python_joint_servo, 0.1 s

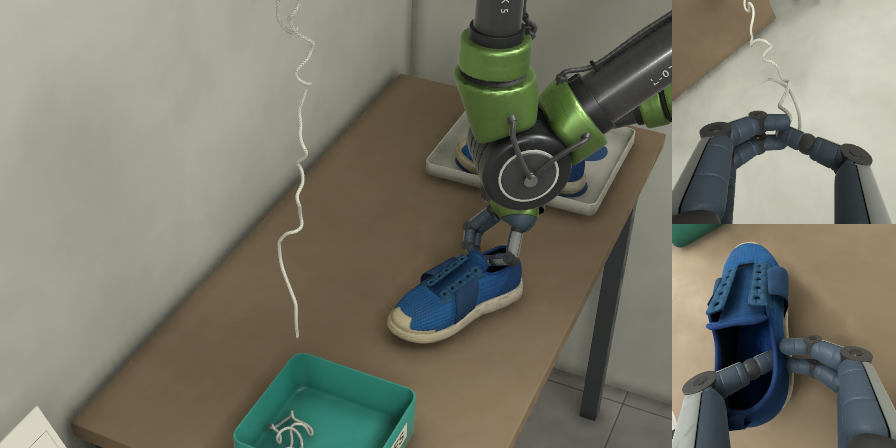R joints -11 9 57 56 -82 12, 486 16 54, 36 55 -75, 82 -57 -1, 1, tips 0 -11 128, 12 5 130, -12 8 131. L joints 33 45 136 2 -105 -143, 547 456 745, 72 -1 -69, 42 80 43, 0, tips 0 2 127, 12 -3 130, -12 -3 131. Torso joints 822. Base. Camera 23 1438 1213, 37 -72 -59, -89 -45 -1
right.servo_j([-0.188, 0.150, 0.988, 0.973, -1.423, 0.217])
right.gripper.move(0.001)
right.move_thumb(0.000, -0.011, 0.128)
right.move_index(0.012, 0.005, 0.130)
right.move_middle(-0.012, 0.008, 0.131)
left.servo_j([0.580, 0.786, 2.367, 0.033, -1.832, -2.498])
left.gripper.move(0.000)
left.move_thumb(0.000, 0.002, 0.127)
left.move_index(0.012, -0.003, 0.130)
left.move_middle(-0.012, -0.003, 0.131)
torso.move(0.822)
base.move(0.000, 0.000, 0.000)

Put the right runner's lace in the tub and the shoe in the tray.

right.servo_j([-0.190, 0.120, 1.038, 0.973, -1.417, 0.221])
right.gripper.move(0.000)
right.move_thumb(0.000, 0.004, 0.118)
right.move_index(0.012, -0.005, 0.124)
right.move_middle(-0.012, -0.006, 0.122)
left.servo_j([0.580, 0.773, 2.355, 0.033, -1.843, -2.498])
left.move_thumb(0.000, -0.010, 0.117)
left.move_index(0.012, 0.010, 0.122)
left.move_middle(-0.012, 0.011, 0.121)
